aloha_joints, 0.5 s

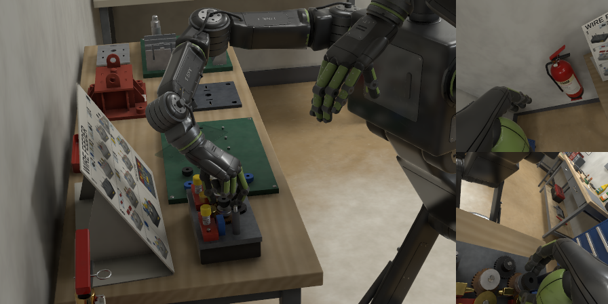R joints 96 26 -108 74 -43 78 83, 467 -85 968, 1 -1 -100, -71 71 -1, 29, tips 15 25 124, 24 69 125, 7 69 125, -10 40 66, -21 39 59. L joints 128 54 -80 113 95 -100 60, 403 211 1278, 0 0 -100, -100 0 0, 96, tips 15 12 123, 21 -106 124, 4 -106 125, -13 -107 122, -28 -104 102. Torso joints 447. Base. Camera 1109 1028 1766, -45 -76 -47, -85 53 -4
[2.237, 0.941, -1.388, 1.972, 1.660, -1.749, 1.042, 1.00, 0.015, 0.012, 0.123, 0.021, -0.106, 0.124, 0.004, -0.106, 0.125, -0.013, -0.107, 0.122, -0.028, -0.104, 0.102, 1.677, 0.449, -1.892, 1.288, -0.752, 1.365, 1.443, 0.30, 0.015, 0.025, 0.124, 0.024, 0.069, 0.125, 0.007, 0.069, 0.125, -0.010, 0.040, 0.066, -0.021, 0.039, 0.059, 0.447, 0.000, 0.000, 0.000]

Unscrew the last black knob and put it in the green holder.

[2.236, 0.939, -1.389, 1.969, 1.659, -1.749, 1.040, 1.00, 0.015, 0.012, 0.123, 0.021, -0.106, 0.124, 0.004, -0.106, 0.125, -0.013, -0.107, 0.122, -0.028, -0.104, 0.102, 1.927, 0.657, -2.196, 1.775, -0.933, 0.562, 2.449, 0.30, 0.015, 0.025, 0.124, 0.024, 0.068, 0.125, 0.007, 0.069, 0.125, -0.010, 0.040, 0.066, -0.022, 0.039, 0.059, 0.447, 0.000, 0.000, 0.000]
